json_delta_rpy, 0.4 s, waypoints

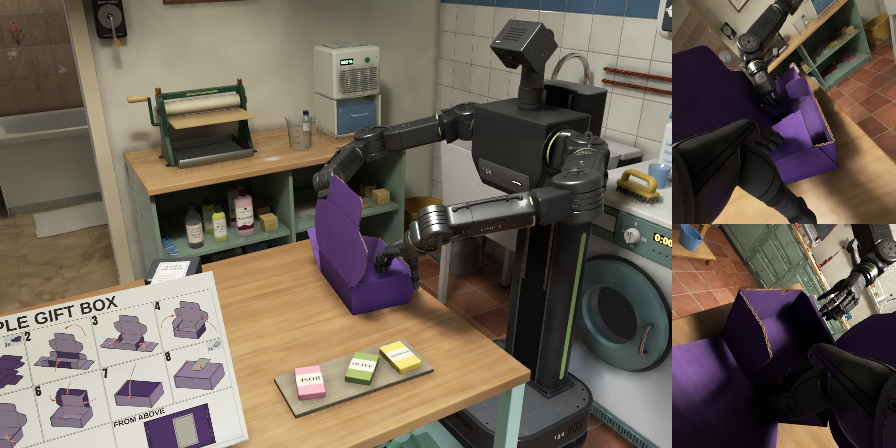R 602 -99 42, 24 -1 -97, 1 100 0, 0, tips 13 31 104, 18 40 105, 3 41 105, -10 40 102, -23 41 91. L 582 157 94, 1 -8 -100, -18 98 -8, 81, tips 12 11 103, 18 -89 104, 3 -86 106, -10 -90 102, -23 -87 86. Base. Camera 1286 1136 765, -44 -80 -41, -87 49 -3

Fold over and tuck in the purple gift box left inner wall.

{"right": {"position": {"x": -0.4, "y": 0.0, "z": -5.6}, "rotation": {"roll": 0.0, "pitch": 0.1, "yaw": 0.1}, "thumb": {"thumb_x": 2.6, "thumb_y": 35.1, "thumb_z": -20.4}, "index": {"index_x": -4.0, "index_y": -28.8, "index_z": -19.6}, "middle": {"middle_x": 0.0, "middle_y": -2.6, "middle_z": -1.9}, "ring": {"ring_x": 1.0, "ring_y": -4.6, "ring_z": -2.3}, "little": {"little_x": 0.1, "little_y": 0.0, "little_z": 0.0}}, "left": {"position": {"x": -18.4, "y": -12.4, "z": -0.7}, "rotation": {"roll": 2.8, "pitch": 2.2, "yaw": 23.6}, "thumb": {"thumb_x": 0.1, "thumb_y": -0.1, "thumb_z": 0.1}, "index": {"index_x": -0.7, "index_y": 0.0, "index_z": 0.0}, "middle": {"middle_x": 1.0, "middle_y": -6.0, "middle_z": -1.0}, "little": {"little_x": 0.1, "little_y": -0.2, "little_z": 0.1}}, "base": {"forward": -0.1, "left": 0.0, "turn_left": 0.0}}
